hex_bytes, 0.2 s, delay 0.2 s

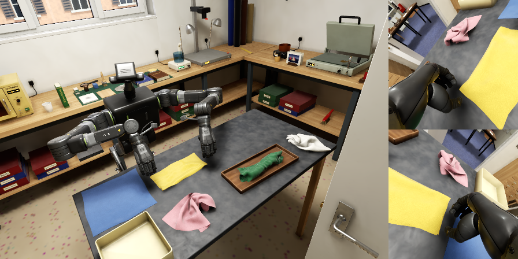R -267 743 833, 0 100 8, 50 7 -86, 31, tips 15 24 124, 21 70 125, 4 70 125, -13 70 121, -28 72 109. L -7 744 932, -5 100 7, -18 -7 98, 31, tips 15 -24 124, 21 -70 125, 4 -70 125, -12 -71 121, -28 -72 109. Base. Camera 823, -4 54 84, 100 8 0

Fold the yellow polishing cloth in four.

86E7B981B7D781C8B9ACF80080080080080080080080080080080080080080080085D79C80B808804973ACB800800800800800800800800800800800800800800800800800800
